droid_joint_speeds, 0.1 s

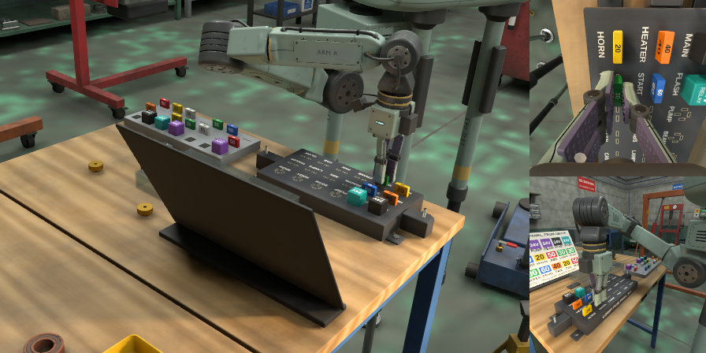R joints -4 111 -68 123 120 -95 20, 338 340 926, 0 0 -100, 93 37 0, 8. Torso joints 560. Base. Camera 1104 1175 1487, -45 -76 -47, -87 49 5

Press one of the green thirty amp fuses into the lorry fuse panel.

[-0.02, -0.10, -0.18, 0.10, -0.17, 0.11, 0.04, 1.00, -0.001, 0.000, 0.000, 0.00]
